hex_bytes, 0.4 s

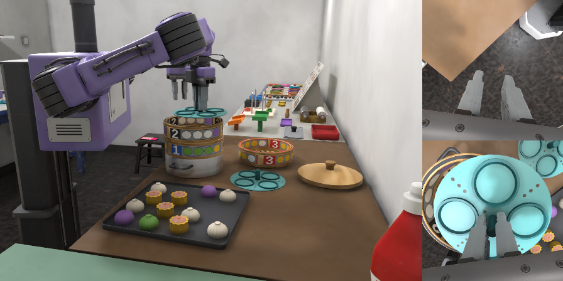R -33 191 1101, 0 100 0, 63 0 -77, 15. L -128 212 1442, 0 100 0, -92 0 -40, 29. Base. Camera 1303, 0 27 96, 100 0 0

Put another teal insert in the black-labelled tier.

7FC6C886E800800800DE5800800800800800800B16800800800
